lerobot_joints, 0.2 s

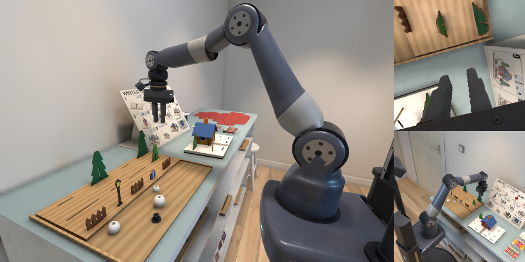R joints 17 43 57 0 80 79, 588 -160 164, 0 0 -100, 99 -11 0, 22. Torso joints 490. Base. Camera 244 523 356, 25 -92 -30, -96 -27 3
{"j1.pos": 16.8, "j2.pos": 42.6, "j3.pos": 57.1, "j4.pos": -0.2, "j5.pos": 80.3, "j6.pos": 79.4, "grip.pos": 20, "t1.pos": 490.2, "forward.pos": 0.0, "left.pos": 0.0, "turn_left.pos": 0.0}

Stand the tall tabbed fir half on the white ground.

{"j1.pos": 13.3, "j2.pos": 47.2, "j3.pos": 49.5, "j4.pos": -0.1, "j5.pos": 83.2, "j6.pos": 83.3, "grip.pos": 20, "t1.pos": 490.2, "forward.pos": 0.0, "left.pos": 0.2, "turn_left.pos": 0.0}
